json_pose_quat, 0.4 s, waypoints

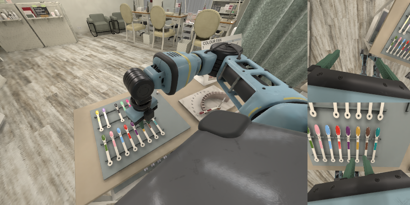R 408 -160 100, -1 -2 -100, 14 -99 2, 24. L 423 287 300, 0 0 -100, 0 -100 0, 110. Base. Head -37 47. Camera 199 -48 483, 54 -41 -73, -61 -79 0
{"right": {"position": [0.408, -0.160, 0.100], "rotation": [0.009, 0.997, 0.072, -0.006], "gripper": 0.024}, "left": {"position": [0.423, 0.287, 0.300], "rotation": [0.000, -1.000, 0.000, 0.000], "gripper": 0.110}, "base": [0.000, 0.000, 0.000], "head": [-0.652, 0.820]}

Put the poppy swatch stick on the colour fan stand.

{"right": {"position": [0.429, -0.089, 0.061], "rotation": [0.008, 0.999, -0.054, -0.001]}, "left": {"position": [0.422, 0.287, 0.301], "rotation": [0.000, -1.000, 0.000, -0.001]}, "base": [0.000, 0.000, 0.001]}
